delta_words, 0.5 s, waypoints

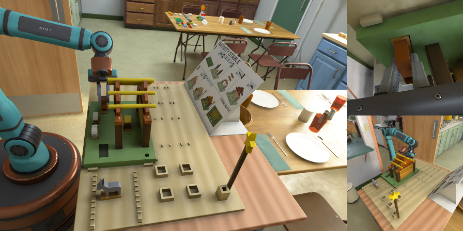R -211 536 763, 13 81 -57, 97 0 22, 19. Base. Camera 1530, 8 60 80, 99 -14 0

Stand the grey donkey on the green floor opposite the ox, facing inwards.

R left 2 up 11 away 8 cw 1 open 19 B500500500
